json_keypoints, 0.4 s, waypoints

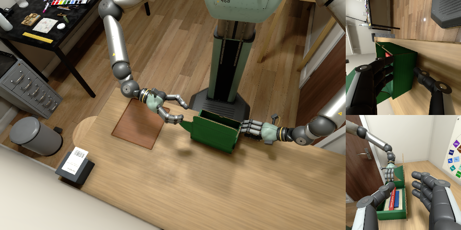R 551 -129 1074, 14 97 -19, 99 -15 -1, 37, tips 0 -28 145, 23 27 146, 0 27 146, -23 26 147. L 480 147 882, -11 -83 -55, 8 55 -83, 43, tips 0 31 145, 23 -29 147, 0 -29 147, -23 -29 147. Base. Camera 915 12 1774, -43 -22 -88, -29 95 -9
{"right": {"points": [534.2, -246.0, 1096.4, 522.9, -125.1, 1074.6, 579.6, -133.5, 1073.9], "thumb": [0.0, -28.3, 144.8], "index": [23.0, 26.6, 146.5], "middle": [0.0, 26.8, 146.4], "ring": [-23.0, 26.4, 146.6]}, "left": {"points": [493.6, 246.3, 948.3, 482.7, 164.5, 855.7, 477.5, 130.2, 907.9], "thumb": [0.0, 31.3, 144.5], "index": [23.0, -29.1, 146.6], "middle": [0.0, -29.1, 146.6], "ring": [-23.0, -29.2, 146.5]}, "base": [0.0, 0.0, 0.000]}

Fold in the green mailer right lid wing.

{"right": {"points": [543.5, -189.2, 1086.8, 532.1, -68.2, 1064.9, 589.0, -76.7, 1064.2], "thumb": [0.0, -28.4, 144.7], "index": [23.0, 26.7, 146.4], "middle": [0.0, 26.8, 146.3], "ring": [-23.0, 26.8, 146.5]}, "left": {"points": [491.2, 246.0, 941.1, 479.6, 162.1, 852.8, 475.8, 134.9, 892.1], "thumb": [0.0, 30.9, 144.4], "index": [23.0, -19.0, 144.6], "middle": [0.0, -19.6, 145.1], "ring": [-23.0, -22.3, 145.6]}, "base": [0.0, 0.1, 0.000]}
